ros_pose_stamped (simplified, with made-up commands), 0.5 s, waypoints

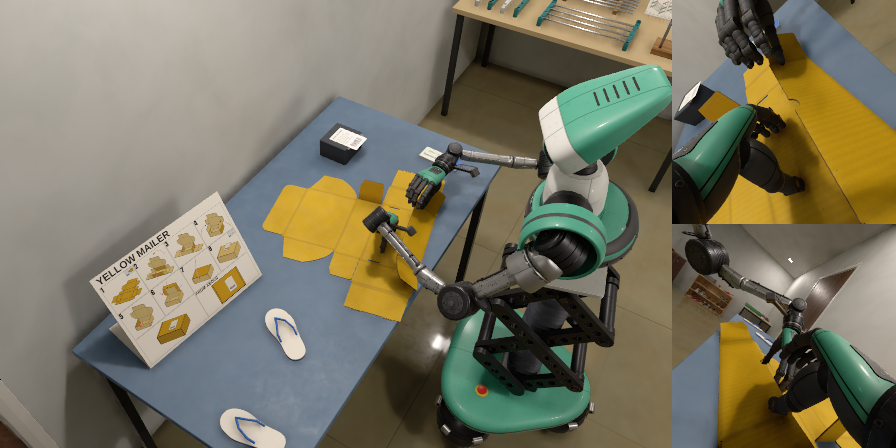R 437 -87 82, 19 68 -71, 20 68 71, 56, tips 10 9 125, 21 80 126, 4 80 125, -12 80 122, -28 83 110. L 505 33 17, 1 -1 -100, 1 100 -1, 79, tips 14 0 125, 21 -94 125, 5 -94 125, -12 -95 122, -28 -95 107. Base. Camera 208 1252 1462, 24 -63 -74, -93 -37 0
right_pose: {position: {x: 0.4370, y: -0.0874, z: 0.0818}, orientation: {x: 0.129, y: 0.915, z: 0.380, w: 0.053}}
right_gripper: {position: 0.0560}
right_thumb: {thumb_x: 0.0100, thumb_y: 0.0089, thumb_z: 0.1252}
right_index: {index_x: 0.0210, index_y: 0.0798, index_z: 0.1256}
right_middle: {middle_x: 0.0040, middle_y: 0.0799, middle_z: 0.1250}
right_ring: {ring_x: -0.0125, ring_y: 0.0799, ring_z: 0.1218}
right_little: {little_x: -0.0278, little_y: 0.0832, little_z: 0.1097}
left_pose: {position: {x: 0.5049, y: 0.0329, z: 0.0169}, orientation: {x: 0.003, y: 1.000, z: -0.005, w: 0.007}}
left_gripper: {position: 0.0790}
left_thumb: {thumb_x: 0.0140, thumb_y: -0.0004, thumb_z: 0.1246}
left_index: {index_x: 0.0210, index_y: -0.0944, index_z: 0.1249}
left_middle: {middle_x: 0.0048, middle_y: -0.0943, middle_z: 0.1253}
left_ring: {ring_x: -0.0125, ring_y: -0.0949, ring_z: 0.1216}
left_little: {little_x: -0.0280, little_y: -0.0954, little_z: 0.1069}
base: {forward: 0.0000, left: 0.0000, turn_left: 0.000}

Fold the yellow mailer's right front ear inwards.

right_pose: {position: {x: 0.3694, y: -0.0880, z: 0.0951}, orientation: {x: 0.171, y: 0.908, z: 0.375, w: 0.071}}
right_gripper: {position: 0.0958}
right_thumb: {thumb_x: 0.0089, thumb_y: -0.0237, thumb_z: 0.1178}
right_index: {index_x: 0.0210, index_y: 0.0939, index_z: 0.1256}
right_middle: {middle_x: 0.0040, middle_y: 0.0939, middle_z: 0.1250}
right_ring: {ring_x: -0.0125, ring_y: 0.0949, ring_z: 0.1218}
right_little: {little_x: -0.0280, little_y: 0.0961, little_z: 0.1065}
left_pose: {position: {x: 0.5035, y: 0.0347, z: 0.0051}, orientation: {x: 0.003, y: 1.000, z: 0.003, w: 0.001}}
left_gripper: {position: 0.0647}
left_thumb: {thumb_x: 0.0182, thumb_y: -0.0041, thumb_z: 0.1254}
left_index: {index_x: 0.0210, index_y: -0.0936, index_z: 0.1257}
left_middle: {middle_x: 0.0044, middle_y: -0.0932, middle_z: 0.1263}
left_ring: {ring_x: -0.0125, ring_y: -0.0947, ring_z: 0.1216}
left_little: {little_x: -0.0281, little_y: -0.0959, little_z: 0.1066}
base: {forward: -0.0003, left: -0.0004, turn_left: -0.001}
